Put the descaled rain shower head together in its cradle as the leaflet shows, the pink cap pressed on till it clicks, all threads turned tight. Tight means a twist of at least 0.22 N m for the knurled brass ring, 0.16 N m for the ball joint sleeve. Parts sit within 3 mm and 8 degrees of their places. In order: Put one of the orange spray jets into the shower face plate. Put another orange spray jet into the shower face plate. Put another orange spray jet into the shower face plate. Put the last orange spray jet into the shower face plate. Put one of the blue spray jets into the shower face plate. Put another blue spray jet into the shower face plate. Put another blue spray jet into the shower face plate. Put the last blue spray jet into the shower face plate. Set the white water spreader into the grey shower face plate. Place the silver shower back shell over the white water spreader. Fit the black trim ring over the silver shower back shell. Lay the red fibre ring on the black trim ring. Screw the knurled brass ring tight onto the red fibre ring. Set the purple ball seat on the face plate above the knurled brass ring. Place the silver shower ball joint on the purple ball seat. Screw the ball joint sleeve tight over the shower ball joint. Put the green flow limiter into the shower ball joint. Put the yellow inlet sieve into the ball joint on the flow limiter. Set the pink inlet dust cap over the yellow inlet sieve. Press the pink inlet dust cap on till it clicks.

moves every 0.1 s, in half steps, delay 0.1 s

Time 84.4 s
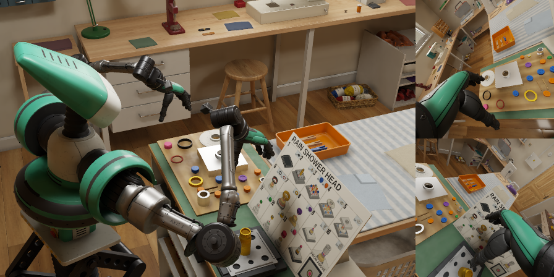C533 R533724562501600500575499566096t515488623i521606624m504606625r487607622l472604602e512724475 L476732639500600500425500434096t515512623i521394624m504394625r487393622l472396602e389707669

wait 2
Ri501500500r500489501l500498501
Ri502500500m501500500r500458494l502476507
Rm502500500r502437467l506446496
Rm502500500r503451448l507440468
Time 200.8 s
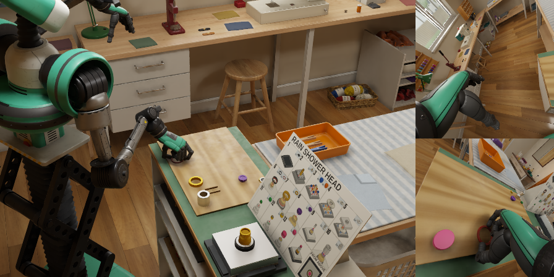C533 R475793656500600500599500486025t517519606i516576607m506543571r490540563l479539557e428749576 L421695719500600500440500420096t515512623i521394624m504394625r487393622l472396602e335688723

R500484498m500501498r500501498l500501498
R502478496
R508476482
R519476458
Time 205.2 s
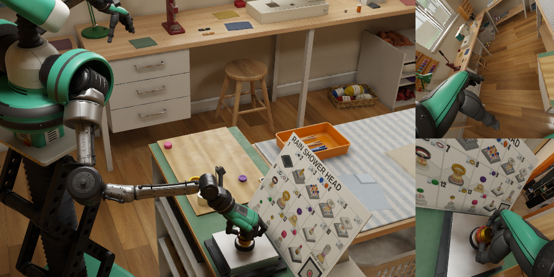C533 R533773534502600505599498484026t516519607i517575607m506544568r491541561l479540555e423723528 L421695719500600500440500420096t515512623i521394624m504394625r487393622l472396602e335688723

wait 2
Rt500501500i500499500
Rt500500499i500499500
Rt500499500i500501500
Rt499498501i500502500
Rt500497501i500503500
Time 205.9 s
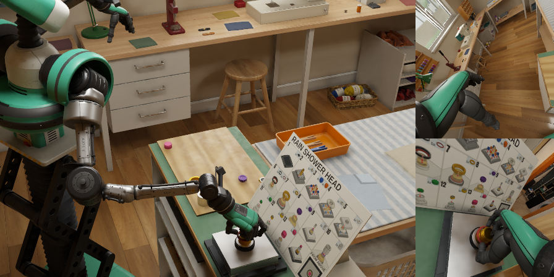C533 R533773534502600505599498484027t516518607i517575607m506544568r491541561l479540555e423723528 L421695719500600500440500420096t515512623i521394624m504394625r487393622l472396602e335688723

Rt499497502i499503502
R500498500t499497503i499503503
R500494500t499498502
R500484500t500499501
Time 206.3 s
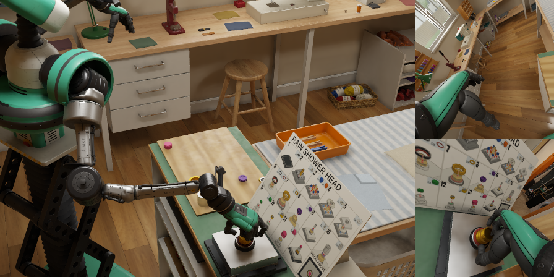C533 R533773534502600505599499484033t515514610i516580610m506544569r491541561l479540555e423723528 L421695719500600500440500420096t515512623i521394624m504394625r487393622l472396602e335688723

R500470500m500500502r500500502l500500501
R500456500m500499503l500499502
R500448500m500499504r500499503l500499503
R500454500r499500502
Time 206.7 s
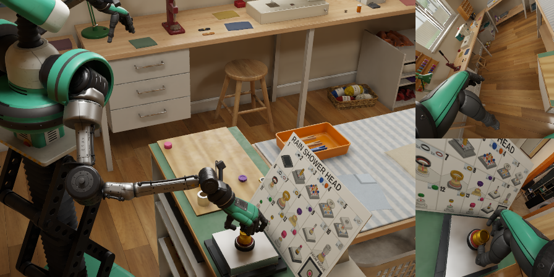C533 R533765534502600505599499484033t515514610i516580610m506543572r491540563l479539557e423721526 L421694719500600500440500420096t515512623i521394624m504394625r487393622l472396602e335688723

R500466500m500500502r499500502l500500502
R500482500r500500502
R500492500
hold
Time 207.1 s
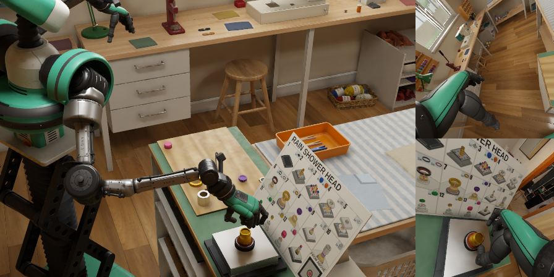C533 R532761534502600505599499484033t515514610i516580610m506543574r490540566l478539559e423720526 L421695719500600500440500420096t515512623i521394624m504394625r487393622l472396602e335688723

hold
Ri499501501
Rt501498503i500504505m500500505
Rt503491510i502511512m499501521
Rt499483513i504519513m499529544
Rt499479509i504517508m500555543
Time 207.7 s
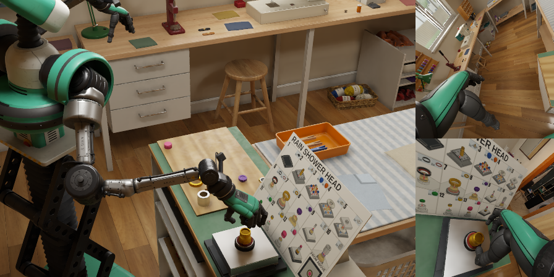C533 R532761534502600505599499484052t517504620i517594623m505548600r490540566l478539559e423720526 L421694719500600500440500420096t515512623i521394624m504394625r487393622l472396602e335688723

Rt501485503i506511501m501552525
Rt500493500m501530506
Rt499497499i503502499m501515500
hold
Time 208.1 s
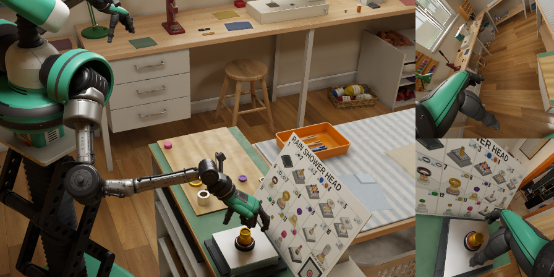C533 R532761534502600505599499484096t516489623i523605624m506601626r490540566l478539559e423720526 L421695719500600500440500420096t515512623i521394624m504394625r487393622l472396602e335688723

R498500502t499505501i501495501m500498499
R492502514500498500500t500511501i500488501m500489499
R485508532500494502500t500516501i500484501m500488500
R473514559500492502500t500513500i500487500m500487500
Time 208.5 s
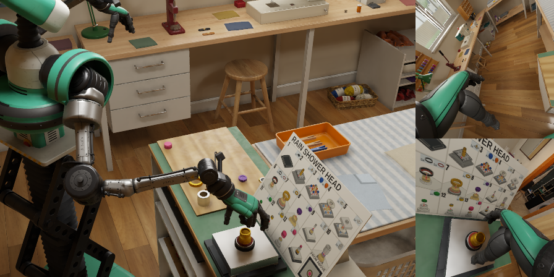C533 R531761537502600505599499486079t515500624i523593625m506595625r490540566l478539559e422720526 L421694719500600500440500420096t515512623i521394624m504394625r487393622l472396602e335688723

R462518579498488500500t500501500i500499500m500498500e476508505
R454522595498486500500t500505500i500496500m500495500r500500499l501500499e472510507
R452522601498486500500m500496500r499500500l501500501e476512509
R452522603500486502500t500505500m500495500
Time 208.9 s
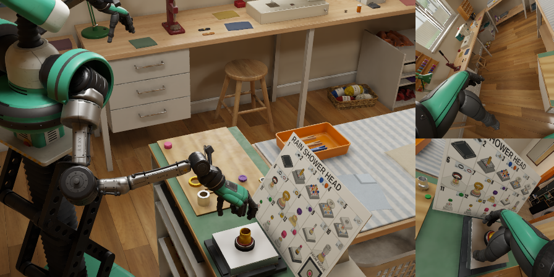C533 R523765555501600503600499495064t515507624i523586625m506587625r490540565l479539559e418722527 L421694719500600500440500420096t515512623i521394624m504394625r487393622l472396602e335688723

R452524601500486502500t500503500i500498500m500498500l500500501
R452524601498484502500t500504500i500497500m500498500r500500498l500500498
R452522601498484500500t500501500i500499500m500499500r501500500l500499500
R450522603498484500500t500499500
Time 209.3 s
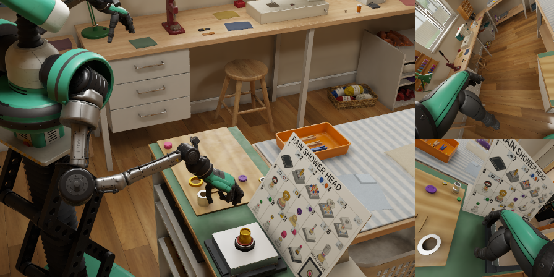C533 R514770575500600502600499505058t515511624i523583625m506584625r490540565l479539559e415726531 L421695719500600500440500420096t515512623i521394624m504394625r487393622l472396602e335688723

R450522603500486500500i500501500r500500501l500500501
R452524603500486500500
R452524603500486500500e513522524
R452524601498484502500e517522526
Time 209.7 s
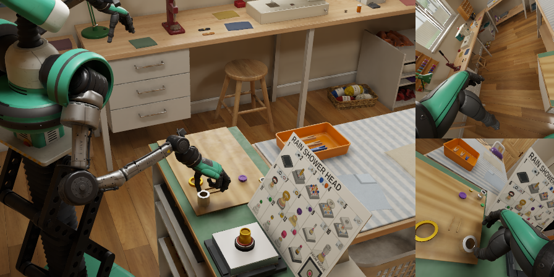C533 R505775596501600502599499515060t515509624i523584625m506584625r490540566l478539560e416731536 L421695719500600500440500420096t515512623i521394624m504394625r487393622l472396602e335688723

R452522599498484502500e517526532
R454522597498486500500e515528538
R456522591500488500500
R468526567500490500500
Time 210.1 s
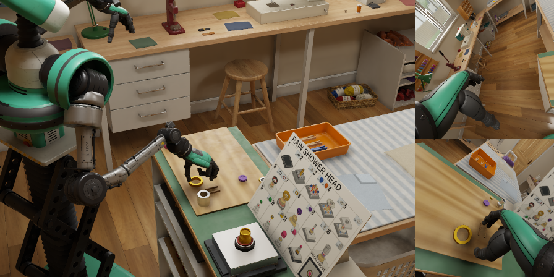C533 R496780616500600500597500524060t515509624i523584625m506584625r490540566l478539560e419736543 L421694719500600500440500420096t515512623i521394624m504394625r487393622l472396602e335688723

R483528538
R494522514
hold
hold
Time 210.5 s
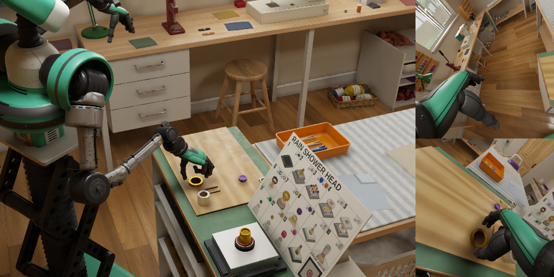C533 R494784621500600500596500527060t515509624i523584625m506584625r490540566l478539560e419738545 L421695719500600500440500420096t515512623i521394624m504394625r487393622l472396602e335688723

hold
hold
R500510498
R500520498t500503500i500497500m500497500
R500524498t500505500i500495500m500495500
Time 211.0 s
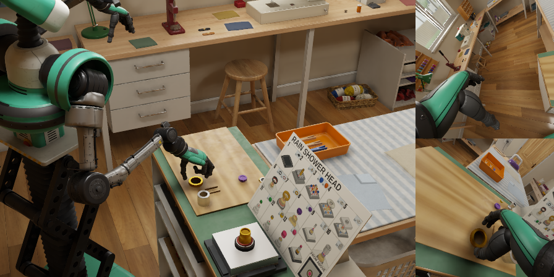C533 R494785621500600500596500527060t515509624i523584625m506584625r490540566l478539560e419738545 L421695719500600500440500420096t515512623i521394624m504394625r487393622l472396602e335688723

R500518500t500505500i500495500m500495500
R500512500t500504500i500495500m500495500
R498504500t500504500i500495500m500495500
Rt500504500i500495500m500495500
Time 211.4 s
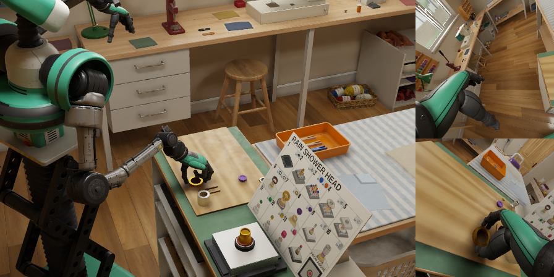C533 R494788621500600500596500527048t515514624i523578625m506578625r490540566l478539560e418739546 L421695719500600500440500420096t515512623i521394624m504394625r487393622l472396602e335688723

Rt500502500i500499500m500499500
Rt500508499i500498500m500498499r500500499l501500499
Rt501514498i500495499m500496498r500500497l501500497
Rt501515498i499494499m500494499
R500490500t501515498i499492499m500492499r500500497l501500497
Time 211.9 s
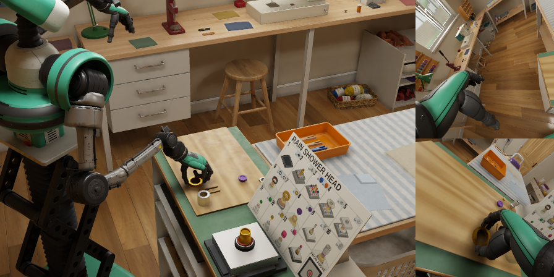C533 R494788621500600500596500527046t515516624i524577625m506577625r490540564l479539558e418739546 L421695719500600500440500420096t515512623i521394624m504394625r487393622l472396602e335688723

R500474500r500500497
R502450498500498500500l501501498
R504424492500496500500r500500497l500500498
R513412474500488500500
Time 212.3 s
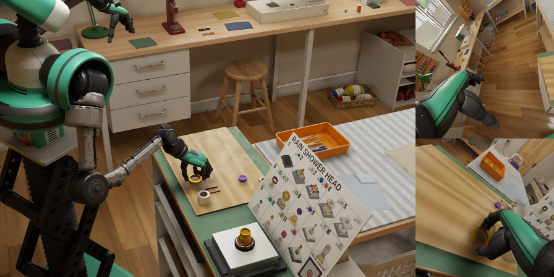C533 R494782621500600500596500527045t515516624i524576625m506576625r490540561l479540555e419738544 L421695719500600500440500420096t515512623i521394624m504394625r487393622l472396602e335688723

R525418447500478500500r500501497l500500498
R536428425500470500500
R540436413500466500500
R542442409500464500500m500493498r500501499l500501499
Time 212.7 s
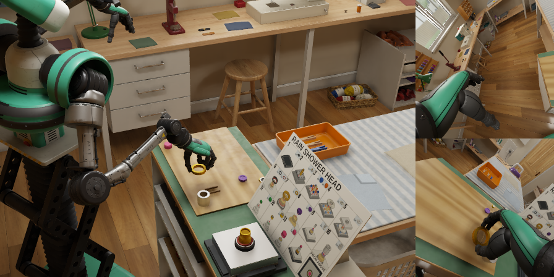C533 R499766609500600500591500542045t515516624i524576625m506576625r490541558l479540553e422728532 L421695719500600500440500420096t515512623i521394624m504394625r487393622l472396602e335688723

R542450409500462502500
R544458409502462502500e495466472
R546470407502462500500r499501499l500501499e494498498
R546482405502460500500e500512508
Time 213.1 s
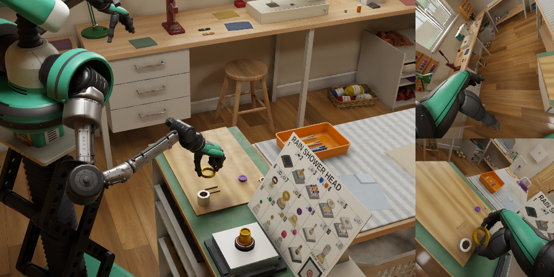C533 R507757591500600500577500564045t515516624i524576625m506576625r490541557l478541552e422720526 L421694719500600500440500420096t515512623i521394624m504394625r487393622l472396602e335688723

R544492405500460500500
R544498405500460500500
R546506405500460498500
R546508405500460498500
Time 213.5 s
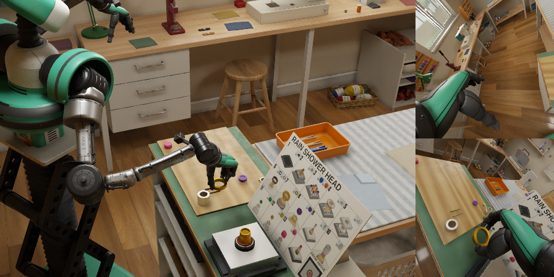C533 R515755571500600500556500583045t515516624i524576625m506576625r490542556l478541551e427718525 L421694719500600500440500420096t515512623i521394624m504394625r487393622l472396602e335688723

R546508405500460500500
R544508405500460500500
R546510405500462500500
R544510407498462498500
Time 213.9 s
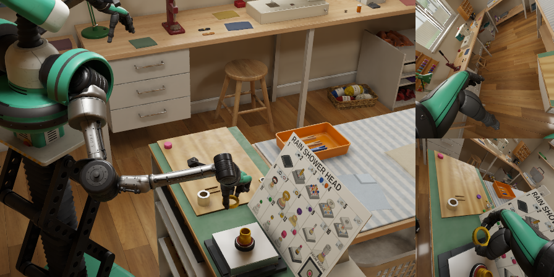C533 R524757552500600501532499595045t515516624i524576625m506576625r490542556l478541551e440714526 L421694719500600500440500420096t515512623i521394624m504394625r487393622l472396602e335688723

R542508409498464498500
R534514427498470500500
R521522453498482500500
R509522478496492500500
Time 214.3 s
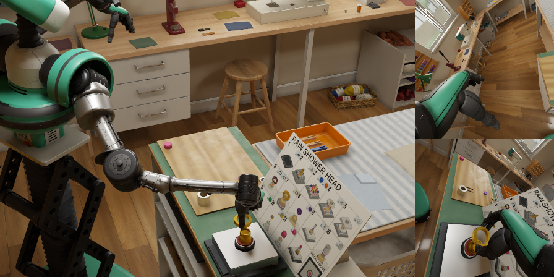C533 R532760536500600501509499600045t515516624i524576625m506576625r490542556l478541551e454707529 L421694719500600500440500420096t515512623i521394624m504394625r487393622l472396602e335688723

R502512490
hold
hold
hold
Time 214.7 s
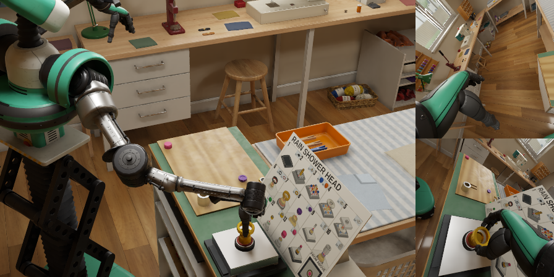C533 R532762534500600500507500600045t515516624i524576625m506576625r490542556l478541551e455706530 L421695719500600500440500420096t515512623i521394624m504394625r487393622l472396602e335688723

R498506500500500496500
R498510500498498494500
R498516500
R498520500
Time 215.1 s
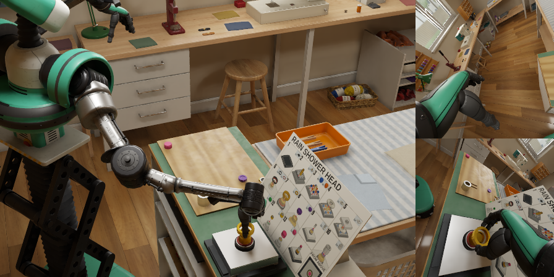C533 R532764534502600499507501600045t515516624i524576625m506576625r490542556l478541551e454708529 L421695719500600500440500420096t515512623i521394624m504394625r487393622l472396602e335688723

R500528500
R500532500
R500528502
R500520500
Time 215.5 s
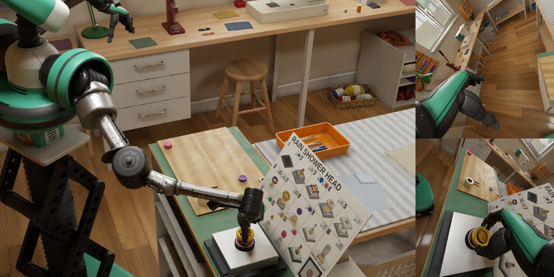C533 R532770534502600499507501600045t515516624i524576625m506576625r490542556l478541551e455709531 L421695719500600500440500420096t515512623i521394624m504394625r487393622l472396602e335688723

R500510500
hold
hold
Rt502515498r500501499
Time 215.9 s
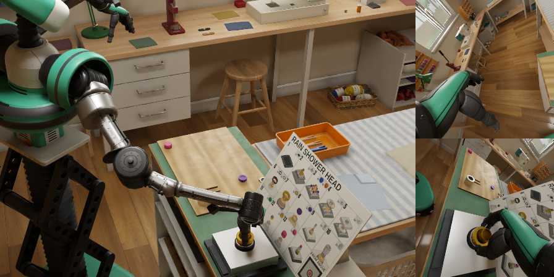C533 R532771534502600499507501600045t515516624i524576625m506576625r490542556l478541551e455710531 L421694719500600500440500420096t515512623i521394624m504394625r487393622l472396602e335688723

hold
R500502500502502502500
R500502500502502504500
R500502500502514504500t502513498i499493499m500494499
R500502500500540502500e461512479
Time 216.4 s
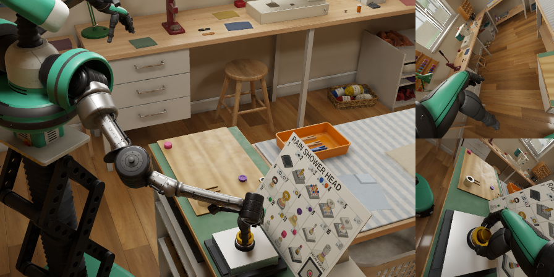C533 R532772534500600500510500600045t516516624i524576625m506576625r490543556l478541551e456710532 L421695719500600500440500420096t515512623i521394624m504394625r487393622l472396602e335688723

R500502500500570502500t501513498i499494499
R498502500500596500500m500495499
R500502500500612500500
R500502500500618500500
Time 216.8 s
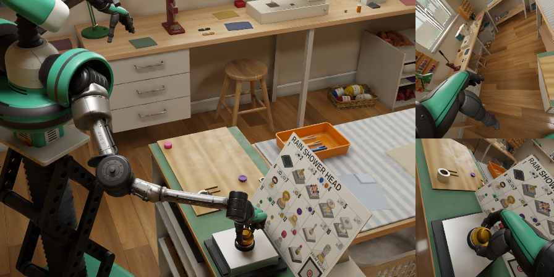C533 R532771534499600499564501577045t515516624i523576625m506576625r490543556l478541551e439715526 L421694719500600500440500420096t515512623i521394624m504394625r487393622l472396602e335688723

R500502500500618500500e412544506
R500502500498616498500
R500502500498616498500e455554533
R500502500498616500500
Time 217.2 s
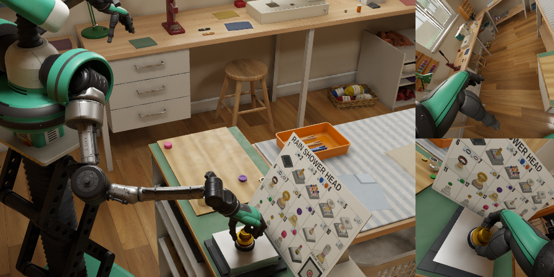C533 R533771534499600500600501509045t515516624i523576625m506576625r490543556l478541551e425724529 L421695719500600500440500420096t515512623i521394624m504394625r487393622l472396602e335688723

R500502500500618500500
R500500500498618500500
R500500500498618500500
R500500500496620500500
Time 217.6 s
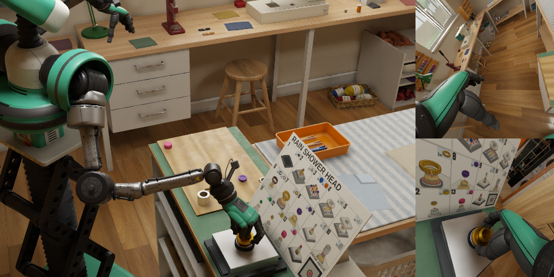C533 R533771533500600501575500434045t515516624i523576625m506576625r490543556l478541551e429734541 L421694719500600500440500420096t515512623i521394624m504394625r487393622l472396602e335688723

R500500500496612500500
R500500500498594502500t503512498
R500500500500566502500t502507499i500496499m500497499
R500500500500534502500t500501500i500499500m500499500
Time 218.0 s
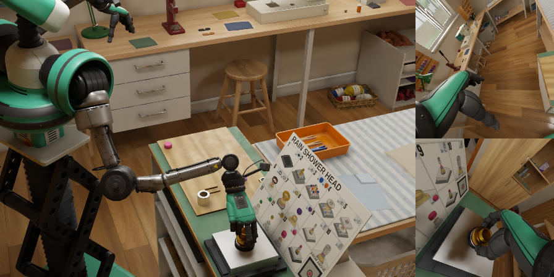C533 R532772533500600501521501402045t515516624i524576625m506577625r490543556l478541551e443738553 L421695719500600500440500420096t515512623i521394624m504394625r487393622l472396602e336688723

Rt500499500i500501500m500501500
R500500500498502500500t500498500i500502500m500501500
R500500500498498500500t500498500i500502500m500502500
R500502500500492500500t500498500i500503500m500503500
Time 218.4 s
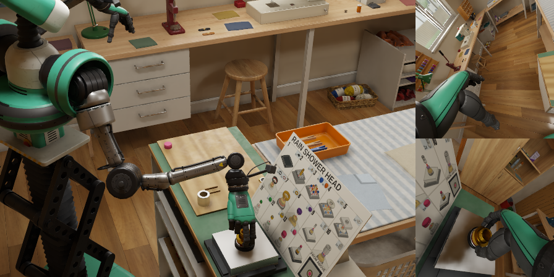C533 R533772533500600500516500401050t515514624i524579625m506578625r490543556l478541551e444738554 L421694719500600500440500420096t515512623i521394624m504394625r487393622l472396602e335688723

R500504500502470500500t500497500i500503500m500504500e475496477
R500502500502434500500r500499504l500500502
R498500498500404500500l500499503
R498500500502392500500i500501500r500498507l501498506
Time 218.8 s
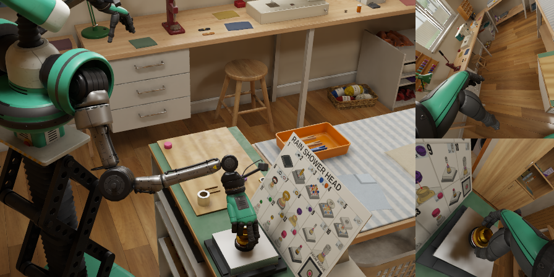C533 R533772534499600500553500415056t514511624i524581625m506582625r490542559l478541553e435737547 L422695719500600500440500420096t515512623i521394624m504394625r487393622l472396602e335688723

R498498500502390498500e434466432
R500498502502388498500r500500503l500500503
R500498500502388498500r500500502l500500502
R500498500504388498500r500500502
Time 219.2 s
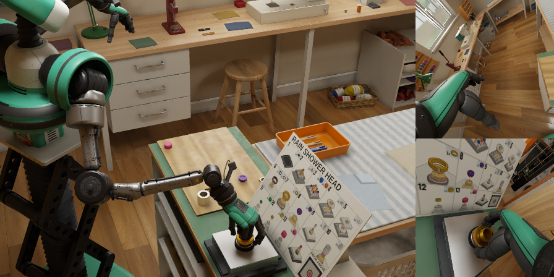C533 R533772534499600499597501476056t515511624i524582625m506582625r490541564l478540558e425728533 L421694719500600500440500420096t515512623i521394624m504394625r487393622l472396602e335688723

R500498498504390498500
R500498498502390498500r500500501l501500501
R502498500502390498500
R502498500504390498500
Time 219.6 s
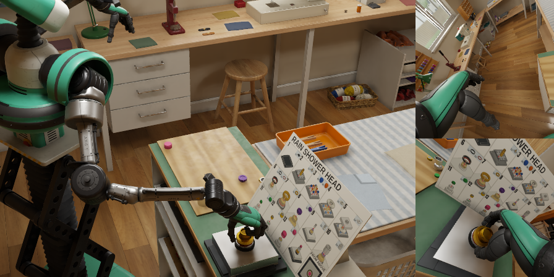C533 R532772534499600499587501549056t515511624i524582625m506582625r490541565l479539559e430718526 L421694719500600500440500420096t515512623i521394624m504394625r487393622l472396602e335688723

R502498502504388500500
R500498502502388500500
R500496500502402498500t500505500i500495500m500495500
R500496498502432500500
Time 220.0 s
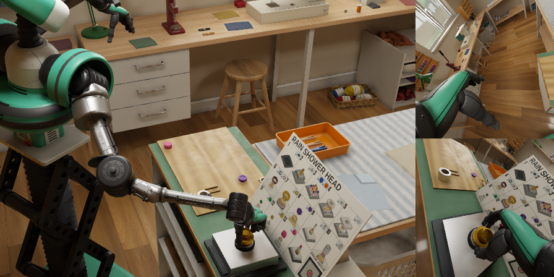C533 R533772534500600500531500595054t515512624i524581625m506581625r490541566l479539559e449712529 L421695719500600500440500420096t515512623i521394624m504394625r487393622l472396602e335688723

R500498498500462500500t500505500i500495500m500495500
R500498500498484500500t500499500i500495500m500495500
Rt500499500i500495500m500495500
Rt500503500i500499500m500499500
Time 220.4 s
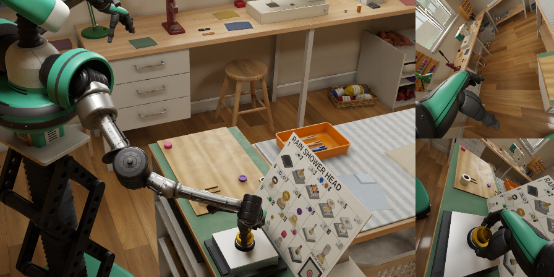C533 R533772534500600500514500599048t515513624i524576625m506576626r490541566l479539559e455710531 L421695719500600500440500420096t515512623i521394624m504394625r487393622l472396602e335688723

R498500500500500500500t501509499i499499500m500498499r500500499l500500499
Rt501514498i499497499m500497498r500500497l500500497
Ri499496499m500496498
R500500500500502500500t501513499i500494500m500494499r500500497l501500497
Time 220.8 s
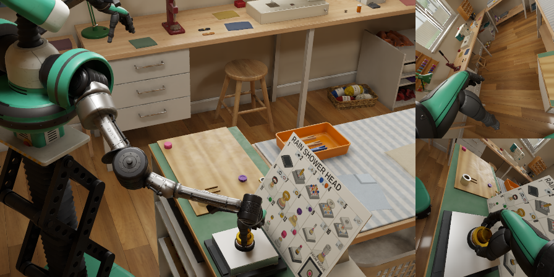C533 R532772534500600500514500599045t515516624i523576625m506576625r490541563l479539557e455710531 L421694719500600500440500420096t515512623i521394624m504394625r487393622l472396602e335688723

R500500500500524500500t501512499i500494500r500500497
R498500500500552500500l501501498
R498502500500582500500i499495499r500500497l500500498
R498502498500602502500
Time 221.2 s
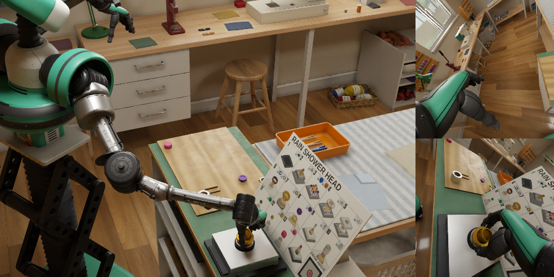C533 R533772534500600500543500590045t514515624i524575626m506576625r490541560l479540554e445714528 L421695719500600500440500420096t515512623i521394624m504394625r487393622l472396602e335688723

R498502498500614500500r500501497l500500498
R500502500498616500500e408532494
R500502500498614500500e428542514
R500502500500612500500r500501499l500501499
